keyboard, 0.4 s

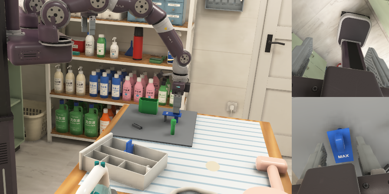R 166 523 1441, -1 100 1, -19 1 -98, 54. L -280 279 1841, 0 100 0, 50 0 -87, 94. Base. Camera 601, 2 32 95, 100 -6 0

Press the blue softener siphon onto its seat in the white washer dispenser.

R> f16
